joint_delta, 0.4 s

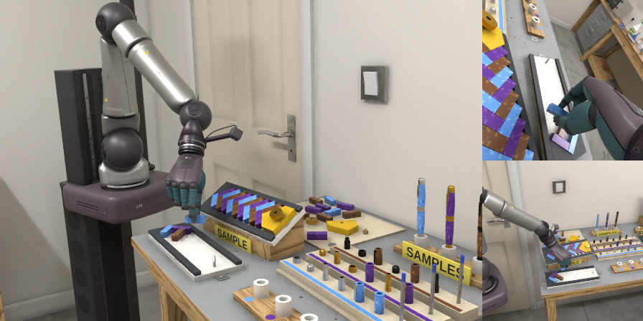R joints 23 10 22 122 -57 42 100, 450 -104 930, 0 0 -100, 50 -87 0, 3, tips 15 34 124, 16 59 125, 7 45 63, -10 43 56, -22 42 51. Torso joints 610. Base. Camera 1246 -856 1295, -64 74 -22, 76 65 -4

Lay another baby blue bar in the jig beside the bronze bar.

R488532485496474526573497t501511496i502490496m500500500r500500500l501499500 B500500500
